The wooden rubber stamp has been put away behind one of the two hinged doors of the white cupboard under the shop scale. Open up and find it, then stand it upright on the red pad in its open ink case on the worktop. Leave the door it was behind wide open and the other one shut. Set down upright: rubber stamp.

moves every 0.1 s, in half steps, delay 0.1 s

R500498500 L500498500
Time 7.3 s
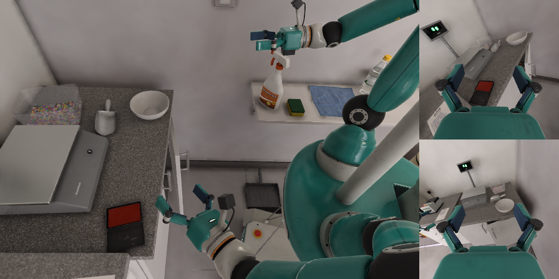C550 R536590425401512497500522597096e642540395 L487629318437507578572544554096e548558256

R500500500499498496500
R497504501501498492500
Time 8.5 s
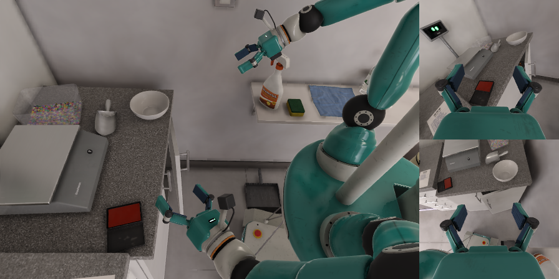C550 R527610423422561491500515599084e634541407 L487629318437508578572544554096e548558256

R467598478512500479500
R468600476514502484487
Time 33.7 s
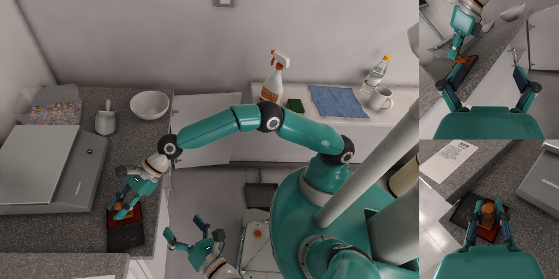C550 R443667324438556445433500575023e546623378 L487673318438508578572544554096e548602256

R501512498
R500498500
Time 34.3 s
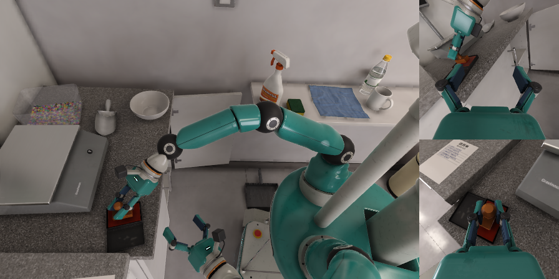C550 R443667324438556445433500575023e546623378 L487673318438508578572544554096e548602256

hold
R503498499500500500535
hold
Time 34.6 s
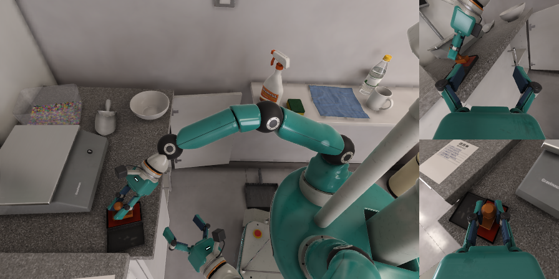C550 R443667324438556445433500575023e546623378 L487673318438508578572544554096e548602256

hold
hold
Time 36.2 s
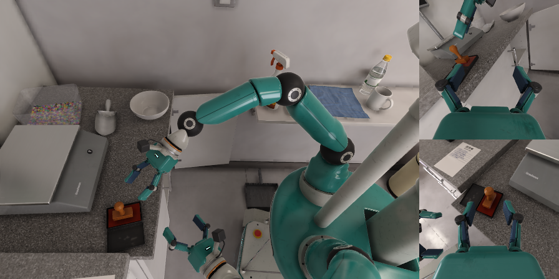C550 R457654337438556445434500575058e560605389 L487673318438507578572544554096e548602256

R518482515
hold
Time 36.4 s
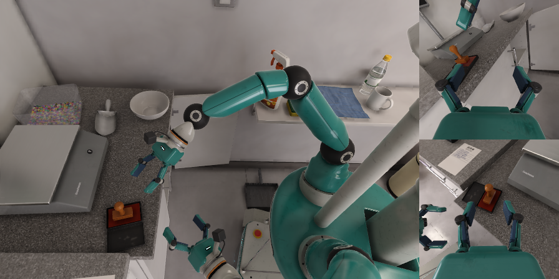C550 R461651340438556445434500575058e564602392 L487673318438507578572544554096e548602256

R502496501
hold
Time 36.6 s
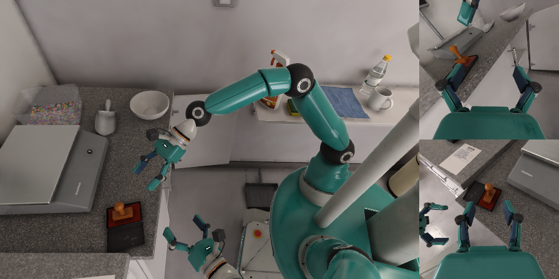C550 R462650341438556445433500575058e565601393 L487673318438507578572544554096e548602256

hold
hold
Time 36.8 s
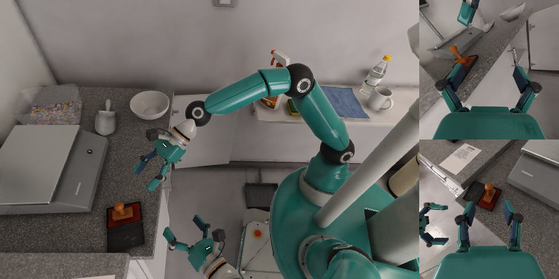C550 R461650341438556445433500575058e565601392 L487673318438508578572544554096e548602256

hold
hold
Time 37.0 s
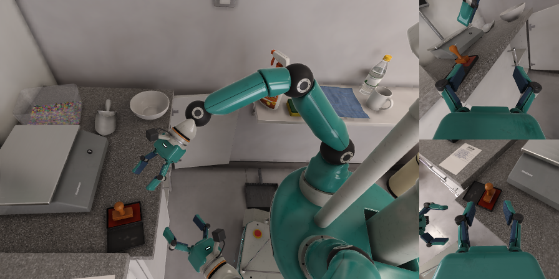C550 R461650341438556445433500575058e565601392 L487673318438508578572544554096e548602256

hold
hold
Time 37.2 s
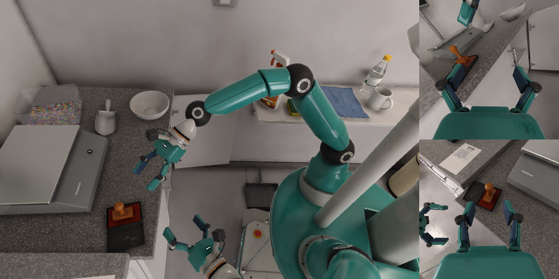C550 R461650341438556445433500575058e565601392 L487673318438508578572544554096e548602256

hold
hold
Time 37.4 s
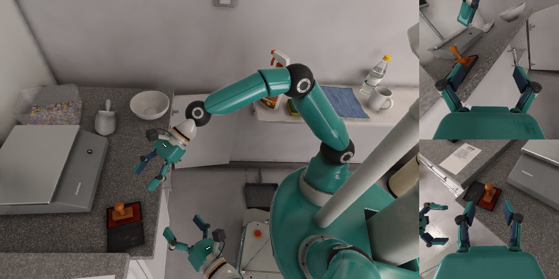C550 R461650341438556445433500575058e565601392 L487673318438508578572544554096e548602256

done
